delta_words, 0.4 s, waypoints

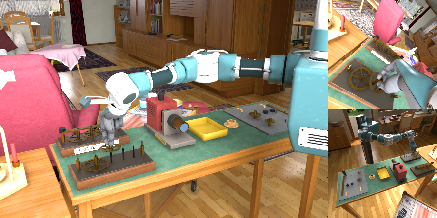R -177 442 936, 0 100 -1, -45 1 89, 2, tips 15 39 125, 24 55 126, 7 58 125, -10 43 56, -22 42 51. Base. Camera 553, 0 34 94, 100 1 0

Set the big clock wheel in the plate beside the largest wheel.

R left 2 down 2 close 2t502510497i499495498m500495498r500500500l500500500
